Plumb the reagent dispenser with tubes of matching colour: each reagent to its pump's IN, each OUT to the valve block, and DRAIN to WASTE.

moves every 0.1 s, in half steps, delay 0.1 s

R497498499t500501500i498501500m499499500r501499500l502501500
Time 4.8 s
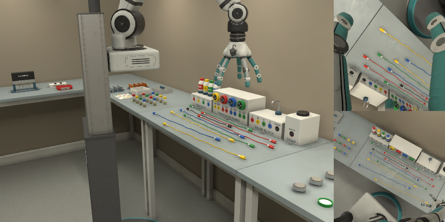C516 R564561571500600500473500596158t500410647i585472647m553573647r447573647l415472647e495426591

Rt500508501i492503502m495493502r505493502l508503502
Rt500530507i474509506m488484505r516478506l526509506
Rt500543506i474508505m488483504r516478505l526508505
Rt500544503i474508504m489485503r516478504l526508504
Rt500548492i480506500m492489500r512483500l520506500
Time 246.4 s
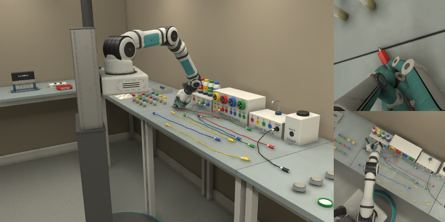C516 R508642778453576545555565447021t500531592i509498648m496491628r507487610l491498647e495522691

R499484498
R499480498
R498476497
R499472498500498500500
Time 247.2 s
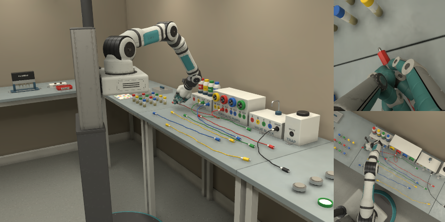C516 R508634778453576544555565447021t500531593i509498648m496491628r507487610l491498647e494516690

hold
hold
R499492498498510501500
R498488497497522502500
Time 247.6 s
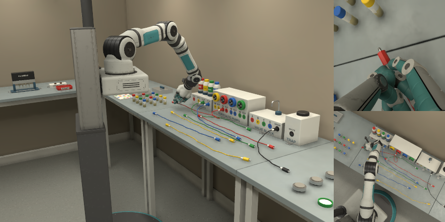C516 R508634778454576545554564446021t500531592i509498648m496491628r507487611l491498647e494515690

R498482497495538503500
R500480496495550503500
R504480495494556501500
R507482496493560500500
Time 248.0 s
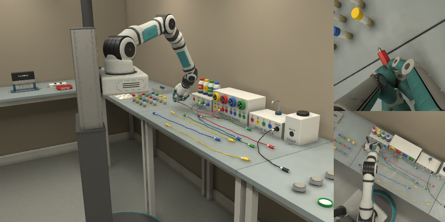C516 R509631778469578555531563429021t500531592i509498648m496491628r507487610l491498647e491504689

R511486498492562498500
R516488500492562498500
R518490503491562496500
R521492504490562494500
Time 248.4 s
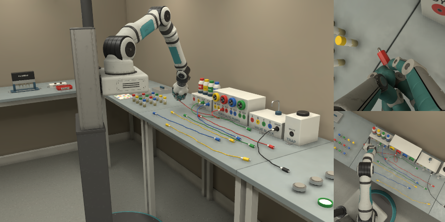C516 R514629779500582557491557418020t500531592i509498647m496491628r507487611l491498647e484496689

R517496506490562494500
R520498509492562495500
R519500512497562495500
R519504512499562494500
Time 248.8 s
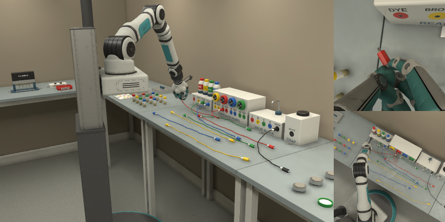C516 R519629780524584548461554425021t500531592i509498647m496491628r507487610l491498647e477496693

R517504513502560492500
R515506514505558492500
R515504514506552494500
R512504512504544495500
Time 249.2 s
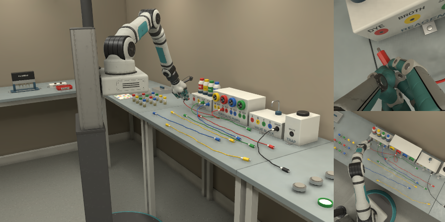C516 R523630783545582535436557449020t500531591i509498648m496491628r507487611l491499647e472502698

R510502508502532496500
R505500504503522498500
R503498501502512499500
hold
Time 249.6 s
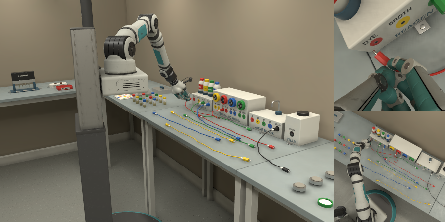C516 R525631785552581528429559462021t500531592i509497648m496491628r507487611l491500647e470506700

hold
hold
R499498498499502503500
R502498499497506507500
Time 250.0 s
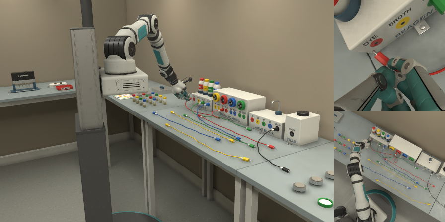C516 R525631785552581527428558462020t500531592i509497648m496491628r507487611l491500647e470507700

R506498499494510510500
R506500499493512511500
R506500499494512513500
R504498500494510510500
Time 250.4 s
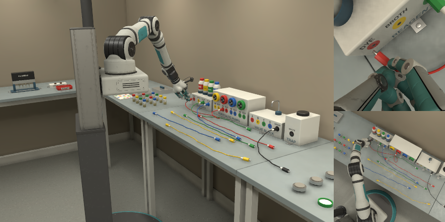C516 R526632785547586519421550466021t500531592i509497648m496491628r507487611l491500647e472510700

R503498498496506509500
R501498497497504507500
R502496499498504504500
hold
